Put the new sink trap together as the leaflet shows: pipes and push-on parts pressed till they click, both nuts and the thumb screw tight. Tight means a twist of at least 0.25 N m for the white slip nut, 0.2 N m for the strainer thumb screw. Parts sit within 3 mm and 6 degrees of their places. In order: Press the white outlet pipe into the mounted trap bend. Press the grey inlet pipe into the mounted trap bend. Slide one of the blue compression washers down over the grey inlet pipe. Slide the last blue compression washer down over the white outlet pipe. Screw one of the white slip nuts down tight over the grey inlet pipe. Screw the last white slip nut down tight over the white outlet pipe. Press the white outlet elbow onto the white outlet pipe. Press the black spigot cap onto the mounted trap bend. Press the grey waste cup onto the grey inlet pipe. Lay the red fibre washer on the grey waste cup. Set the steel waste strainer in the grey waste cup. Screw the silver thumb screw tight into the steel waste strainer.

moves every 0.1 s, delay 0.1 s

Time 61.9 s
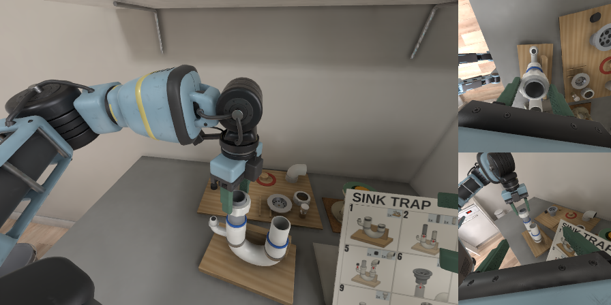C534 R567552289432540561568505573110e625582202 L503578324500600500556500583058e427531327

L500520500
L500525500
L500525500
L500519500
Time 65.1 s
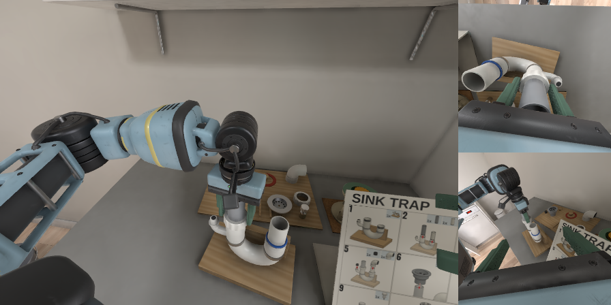C534 R567552289432540561568505573110e625582202 L503593324501600500411501546058e426545328

L501501500500556501500
L501501499500553501500e503499500
L501501499501533501500
L501500499501513501500
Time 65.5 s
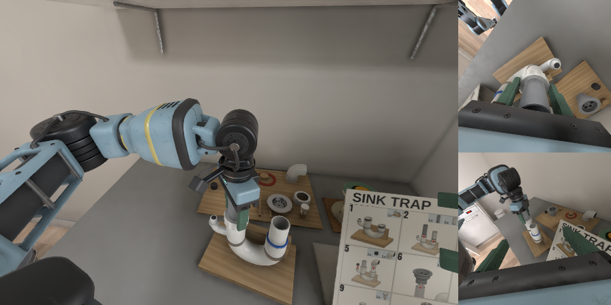C534 R567552289432540561568504573110e625582202 L503592324500600499468501595058e426544328

hold
hold
L501500499501500500514
hold
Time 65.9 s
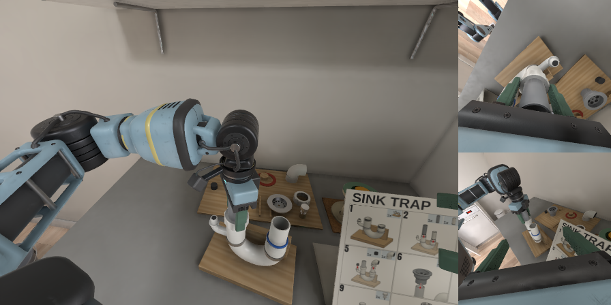C534 R567552289432540561568505573110e625582202 L503592324500600499473501596059e426544328

hold
hold
L500500500500497500500
L500500500500477500500
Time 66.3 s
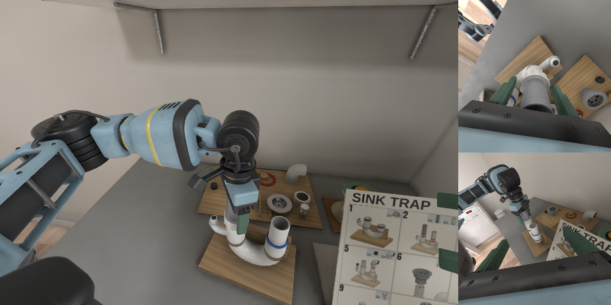C534 R567552289432540561568505573110e625582202 L503592324500600500472500596072e427544328

L500500500500456500500
L500500500500446500500
L500500500500445500500e500498500
L500500500501445500500
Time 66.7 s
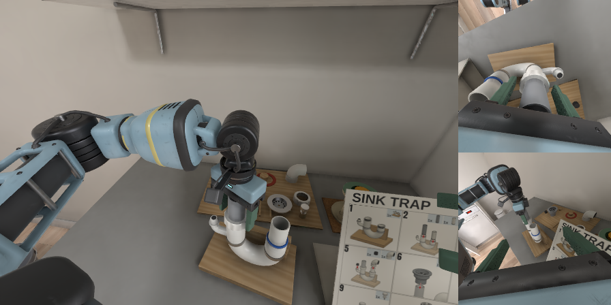C534 R567552289432540561568505573110e625582202 L503592324500600500420500560072e427544328

L500500500501444500500
L500500500500444500500e499495499
L500500500500445500500
L500500500501445499500
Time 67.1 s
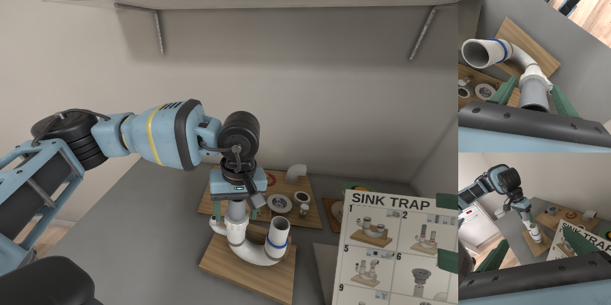C534 R567552289432540561568504573110e625583203 L503593324500600500402500481072e427544329

L500502500501444500500
L500499500501444500500
L500499500500445500500e499495500
L500500500500445499500
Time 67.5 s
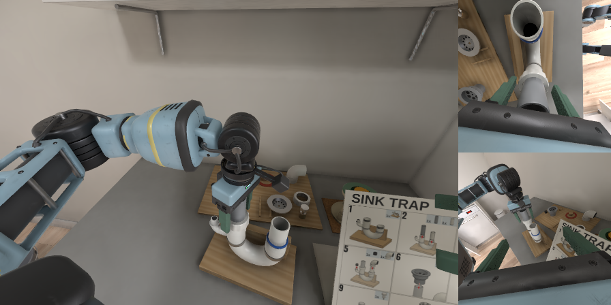C534 R567553289432540561568505573110e625582202 L503593324500600500449500414072e427543328

L499500500501444500500
L500499500501444500500
L500500500501444500500e500497500
L500500500501444500500
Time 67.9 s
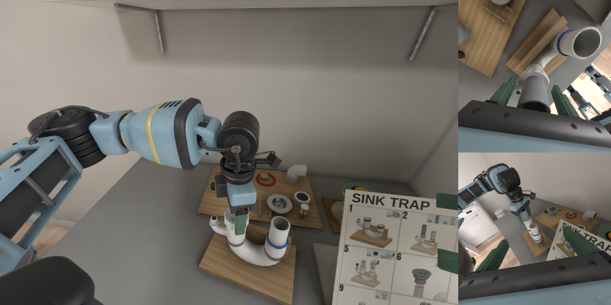C534 R567552289432540561568505573110e625582202 L503593324500600500529500404072e427542328

L500500500500445499500
L500500500500445499500e499495499
L500501500500444500500
L500500500501445500500
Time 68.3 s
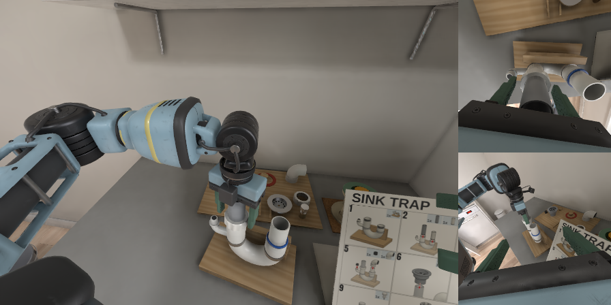C534 R567552289432540561568504573110e625582202 L503593324500600500590500457072e426541328

L500501500501444500500
L500499500500444500500
L500500500500445500500e500496500
L500500500501444500500
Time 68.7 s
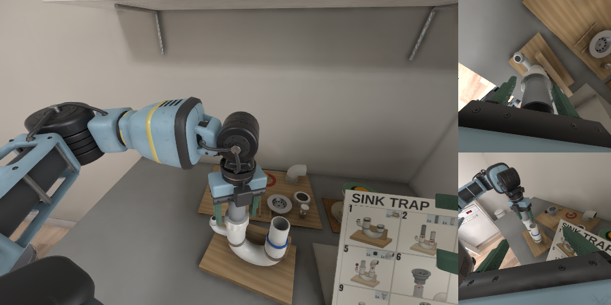C534 R567552289432540561568505573110e625582202 L503593324500600500592500539072e426540328

L500500500501448500500
L500499500500468500500
hold
L500500500500498500500
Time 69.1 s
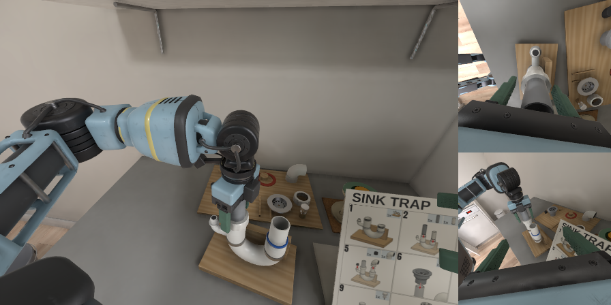C534 R567552289432540561568505573110e625582202 L503592324500600500554500584072e426538328

L500500500500500500460
L500500500500500500460
L500500500500500500460
L500500500500500500460
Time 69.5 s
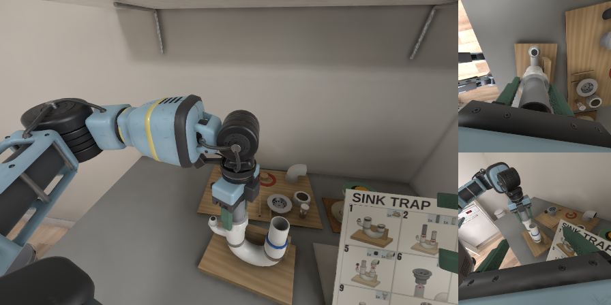C534 R567552289432540561568505573110e625582202 L503592324500600500554500584059e426538328

L500500500500500500490
L500500500500500500490
L500500500500501500490
hold
L500500500500500500500
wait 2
L500500500500523500500e499499500
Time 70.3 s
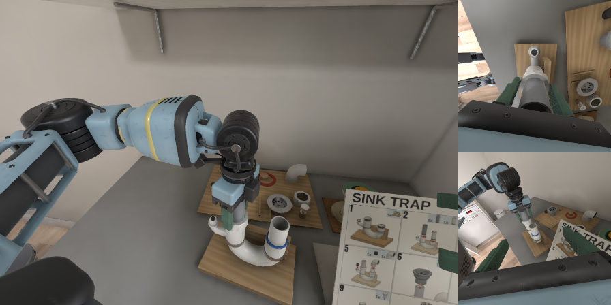C534 R567552289432540561568505573110e625582202 L503592324500600500554500584058e426538328

L500500500500546500500
L500500500499555500500
L500500500499555500500e500502500
L499500499499556501500
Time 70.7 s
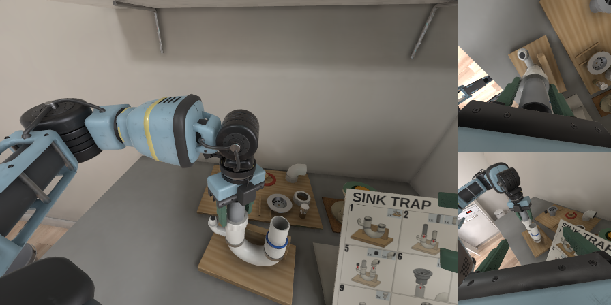C534 R567551289432540561568505573110e625582202 L503592324500600500590500544058e426538328

L499500499499556501500
L499500499499556501500e501501500
L499500500499555501500
L499500500500556501500
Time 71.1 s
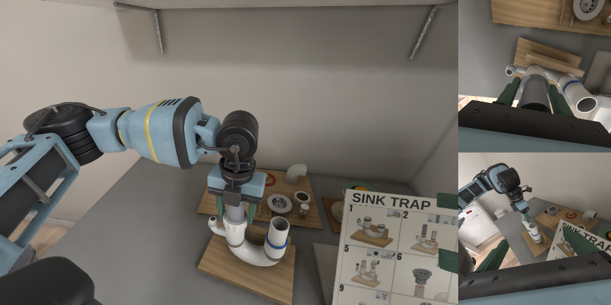C534 R567552289432540561568505573110e625582202 L503592324501600500593499463058e426540328

L499500500500556501500
L500500500500555501500
L500500500500556501500e501499500
L500500500500556501500
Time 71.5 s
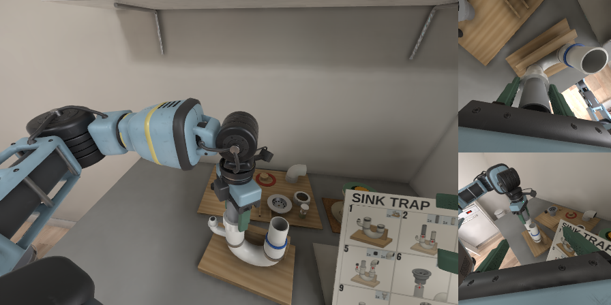C534 R567552289432540561568505573110e625582202 L503593324501600500535500406058e426542328

L500500500500556501500
L500500500500555501500
L500500500499555500500
L500500500499556501500e500499500
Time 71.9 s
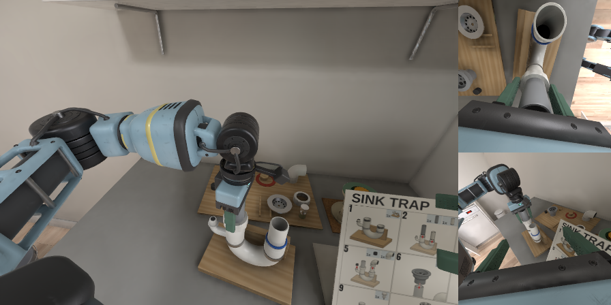C534 R567553289432540561568505573110e625582202 L503593324500600500453500412058e426543328

L500500500499556501500
L500500500499555501500
L500500500499555501500
L500500500499556501500
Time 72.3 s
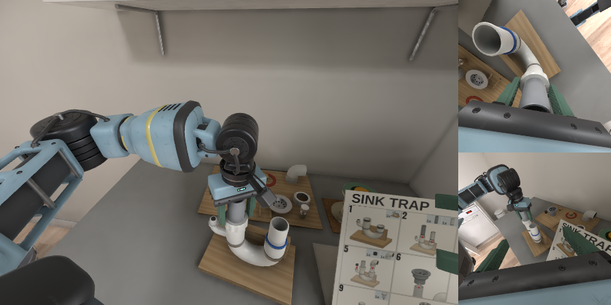C534 R567553289432540561568505573110e625582202 L503594324501600500403501475058e426544328

L500500500500556501500e502501501
L500500500500555501500
L500500500500556502500
L500500500500556501500e503499500
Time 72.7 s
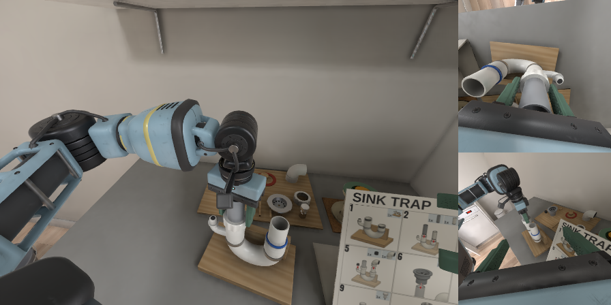C534 R567552289432540561568505573110e625582202 L503592324501600500416501555058e426544328

L501500500500552501500
L501500500501532501500
L500500499501512501500
hold
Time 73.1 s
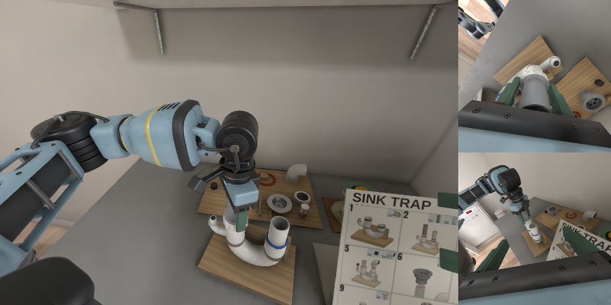C534 R567551289432540561568505573110e625582202 L503593324501600499471501596058e426545328

hold
L500500500501500501514
hold
hold
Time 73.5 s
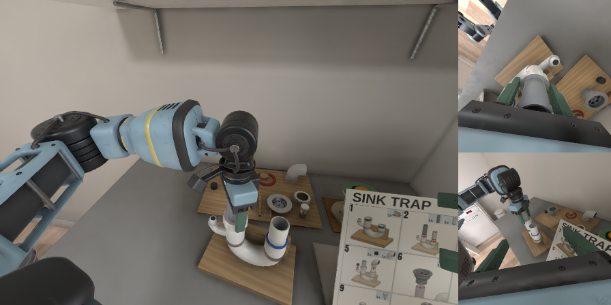C534 R567552289432540561568505573110e625582202 L503593324500600499473501596064e426545328

hold
L500500500500496500500
L500500500500477500500
L500500500500456500500
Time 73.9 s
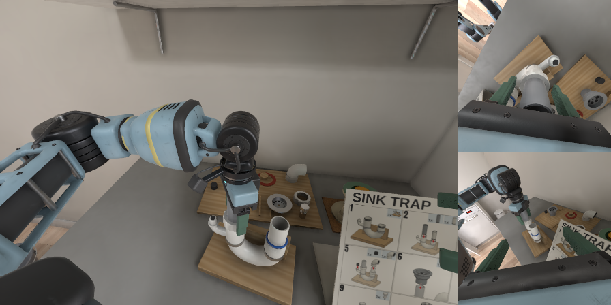C534 R567552289432540561568505573110e625582202 L503593324500600500471500596072e427544328

L500500500501446500500e499497500
L500500500501444500500
L500500500501445499500
L500500500500444499500e499496499
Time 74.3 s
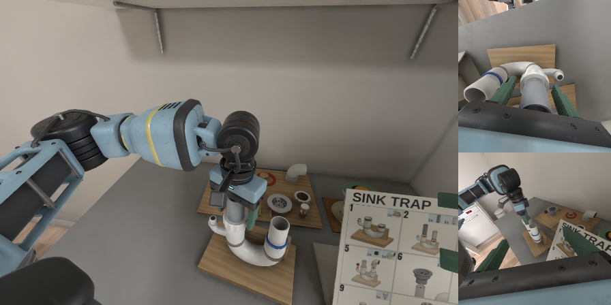C534 R567551289432540561568505573110e625582202 L503592324499600500414499551072e427544328

L500500500500445500500
L500500500501445500500
L500501500501445500500
L500499500500444499500e499498500
